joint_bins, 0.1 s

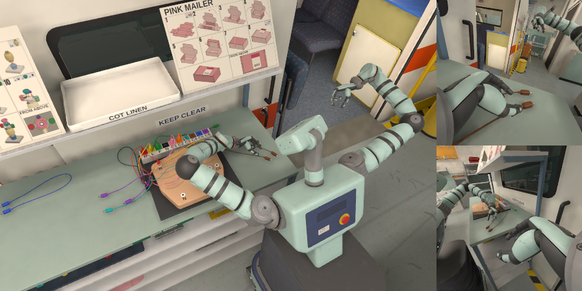R joints 86 117 -51 90 -47 113 129, 432 -362 199, -51 57 -64, 74 67 0, 16, tips 13 19 104, 13 59 105, 5 37 62. L joints 136 71 -118 113 -2 42 135, 467 29 42, -66 -50 -56, -60 80 0, 16, tips 13 -19 105, 13 -59 105, 5 -37 62. Torso joints 58. Base. Camera -224 565 1096, 58 -28 -76, -44 -90 -2

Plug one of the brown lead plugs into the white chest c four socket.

128 128 128 128 128 128 128 52 128 128 128 128 128 128 128 128 128 124 126 130 133 132 119 127 49 128 128 128 128 128 128 128 128 128 128 128 128 128
